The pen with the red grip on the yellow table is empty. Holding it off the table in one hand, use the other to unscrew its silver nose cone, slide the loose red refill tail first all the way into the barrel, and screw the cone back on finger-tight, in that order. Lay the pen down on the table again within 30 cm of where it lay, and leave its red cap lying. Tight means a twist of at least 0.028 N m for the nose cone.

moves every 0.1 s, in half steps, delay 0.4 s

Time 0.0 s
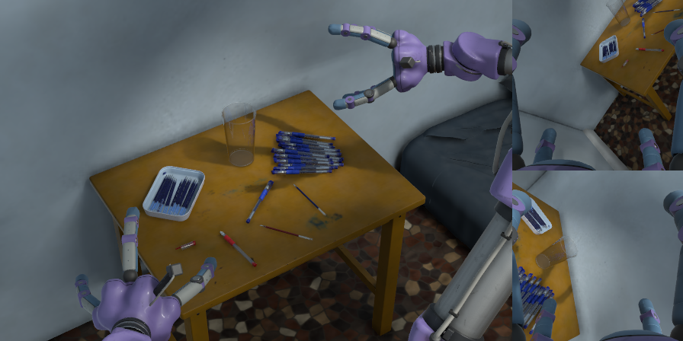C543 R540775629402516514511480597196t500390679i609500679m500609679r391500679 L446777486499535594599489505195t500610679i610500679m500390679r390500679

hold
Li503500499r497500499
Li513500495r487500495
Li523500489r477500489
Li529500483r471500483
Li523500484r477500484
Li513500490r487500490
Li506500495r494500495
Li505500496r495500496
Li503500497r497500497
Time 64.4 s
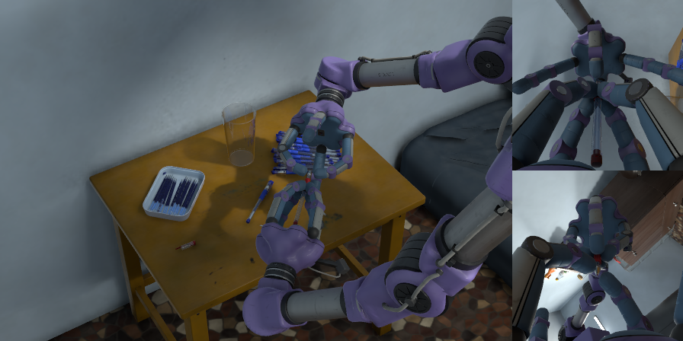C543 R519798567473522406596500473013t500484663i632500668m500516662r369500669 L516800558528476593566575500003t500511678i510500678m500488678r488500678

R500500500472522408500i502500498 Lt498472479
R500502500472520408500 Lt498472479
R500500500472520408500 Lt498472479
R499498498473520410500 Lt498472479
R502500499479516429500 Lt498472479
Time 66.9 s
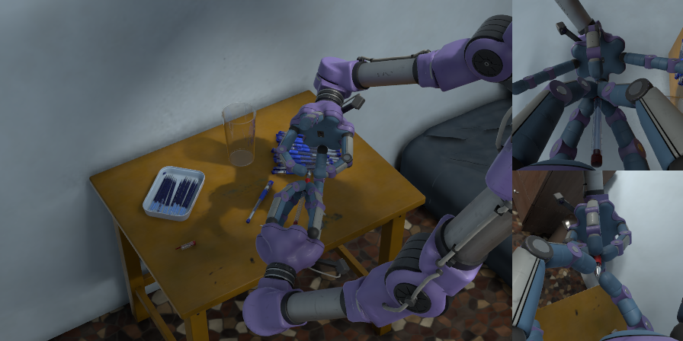C543 R519798567473522406408523532013t500484663i646500657m500516662r354500658 L516801558528476593566575500003t500511678i510500678m500488678r488500678

R500500500472522408500 Lt498472479
R500500500473522410500 Lt498472479
R500500500473520410500 Lt498472479
R500500500472520408500 Lt498472479
R500500500474522407500 Lt498472479
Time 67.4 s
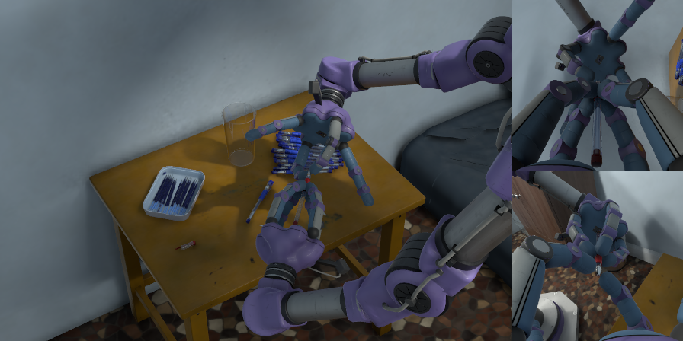C543 R519798567473522406466589531013t500484663i646500657m500516662r354500658 L516801558528476593566575500003t500511678i510500678m500488678r488500678

R502500499475522409500 Lt498472479
R502500499473522410500 Lt498472479
R498500501473522410500 Lt498472479
R500500500479516429500 Lt498472479
R500500500488510457500 Lt498472479
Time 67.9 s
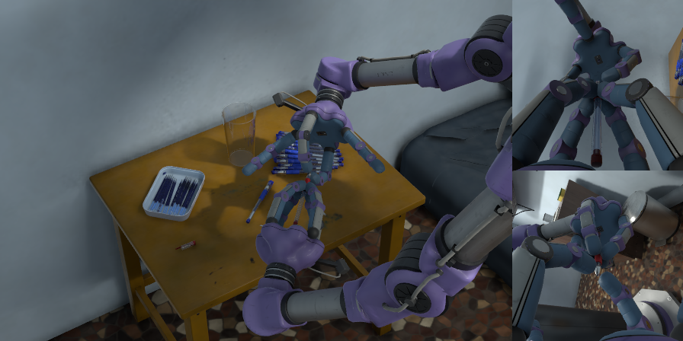C543 R519798567474522406543590509013t500484663i646500657m500516662r354500658 L516800558528476593566575500003t500511678i510500678m500488678r488500678

R500500500494504481500 Lt498472479
R500500500499502494500 Lt498472479
Lt498472479
Lt498472479
Lt498472479
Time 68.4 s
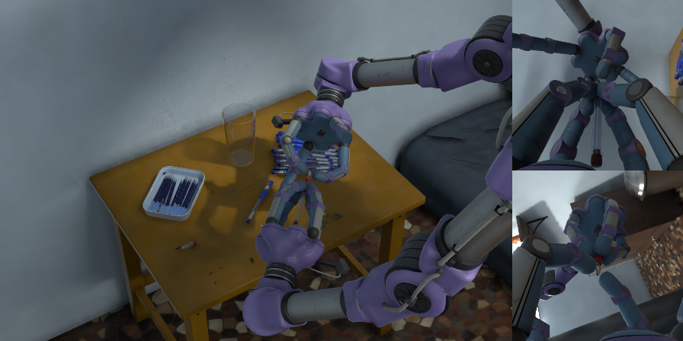C543 R519798567474522406587548487013t500484663i646500657m500516662r354500658 L516800558528476593566575500003t500511678i510500678m500488678r488500678

Lt498472479
Rt500502500m500498500 Lt498472479
Rt500505500m500495500 Lt498472479
Lt498472480
Rt500505500m500495500 Lt498472480
Rt500499500m500495500 Lt498472480
Rt500500499m500499499 Lt498472480
R500500500t500502498i497500503m500497497r502500501 Lt498472480
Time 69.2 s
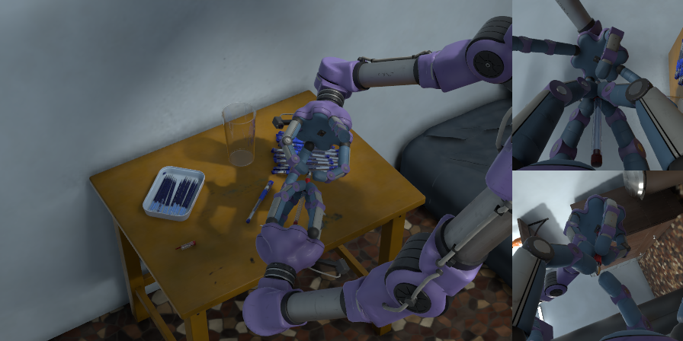C543 R519798567473522406587547486007t500487663i646500657m500514663r354500658 L516801558528476593566575500003t500511678i510500678m500488678r488500678

Rt500505497i493500506m500497496r506500505 Lt498472480
Rt500504498i492500506r508500506 Lt498472480
R500500500504496516500i492500506r508500506 Lt498472480
R500500500511490537500i492500506r508500506 Lt498472480
R500500500518486561500i492500505m500496498r508500505 Lt498472480
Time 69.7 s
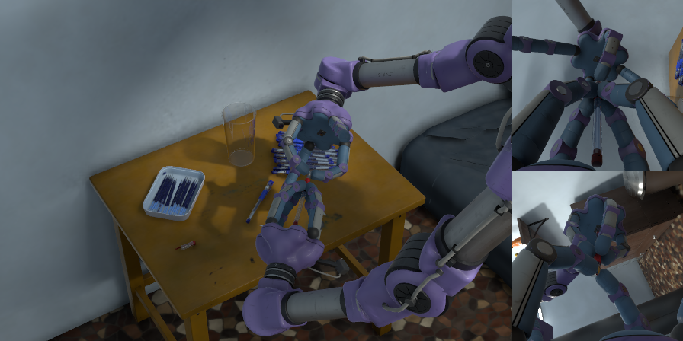C543 R519798567473522406587547486003t500488662i645500659m500511662r356500659 L516801558528476593566575500003t500511678i510500678m500488678r488500678

R500500500524482581500i492500505r508500505 Lt498472480
R500500500526480588500i492500505r508500505 Lt498472480
R500500500527478590500i494500504r507500504 Lt498472480
R500500500526478593500i494500504r507500504 Lt498472480
R500500500526478593500i495500503r505500503 Lt498472480
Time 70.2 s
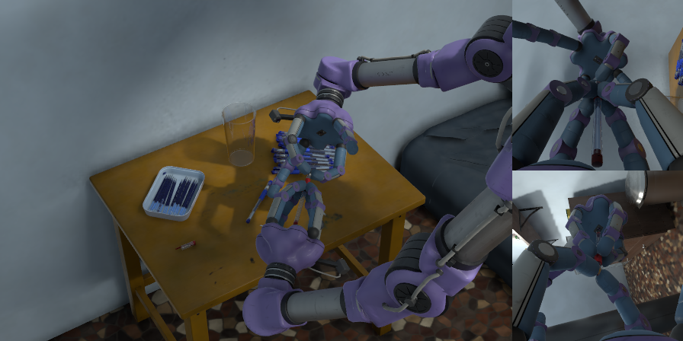C543 R519798567474522406573568496002t500489662i633500667m500511662r367500667 L516801558528476593566575500003t500511678i510500678m500488678r488500678

R500500500528478592500 Lt498472480
R500500500528478592500 Lt498472480
R500500500525478591500 Lt498472480
R500500500525478591500 Lt498472480
R500500500528478592500 Lt498472480
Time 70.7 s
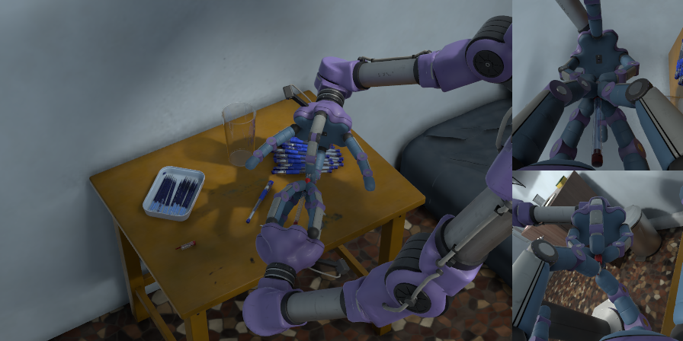C543 R519798568473522406496597524002t500489662i623500673m500511662r377500673 L516800558528476593566575500003t500511678i510500678m500488678r488500678

R502500499528478592500 Lt498472480
R499500498527478590500 Lt498472480
R499500498525478591500 Lt498472480
R499500498526478593500 Lt498472480
R500500500528478592500m502495497 Lt498472480
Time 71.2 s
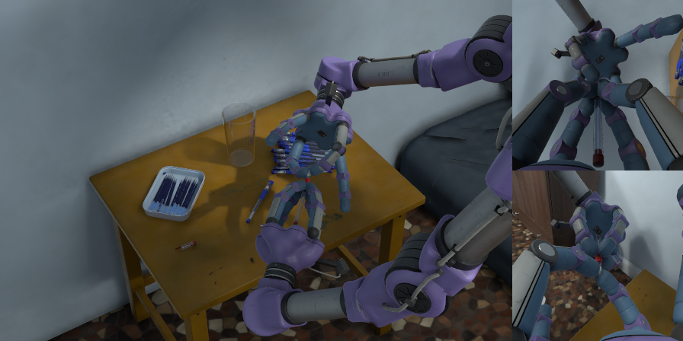C543 R519798568473522406421551534002t500489662i622500674m499511663r379500674 L516800558528476593566575500003t500511678i510500678m500488678r488500678

R500500500527480590500 Lt498472480
R500500500527478590500 Lt498472480
R500500500528478592500 Lt498472480
R500500500526478593500 Lt498472480i459500466
R500500500525478591500 Lt498472480
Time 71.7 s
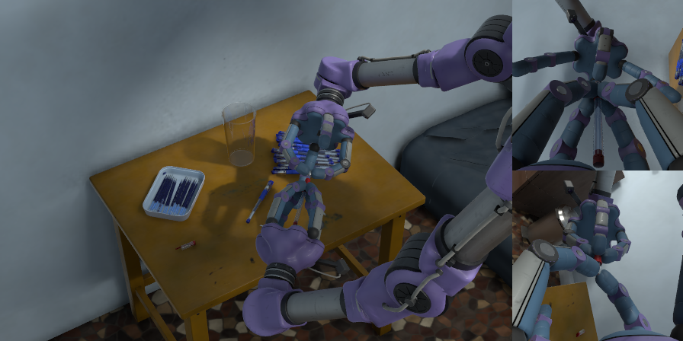C543 R519798568474522406411457515002t500489662i622500674m500511663r379500674 L516800558528476593566575500003t500511678i510500678m500488678r488500678

R500500500527480590500 Lt498472480
R501500497528480592500 Lt498472480
R502502499528478592500 Lt498472480
R498500501528478592500 Lt498472480
R500500500526478593500 Lt498472480
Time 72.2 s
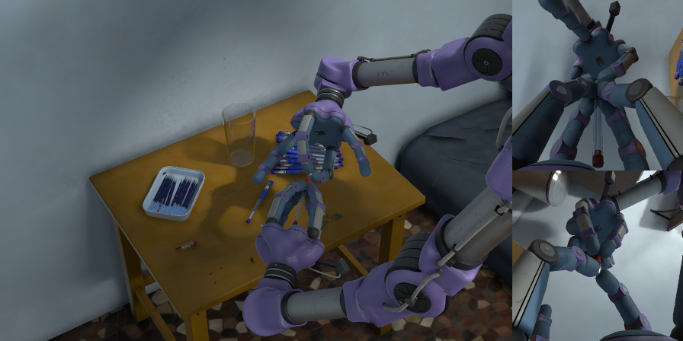C543 R519798568474522406474405485002t500489662i622500674m500511663r379500674 L516801558528476593566575500003t500511678i510500678m500488678r488500678

R500500500523482579500 Lt498472480
R500500500514490547500 Lt498472480
R499502498505496518500 Lt498472480
Lt498472480
R499500498500500500500 Lt498472480
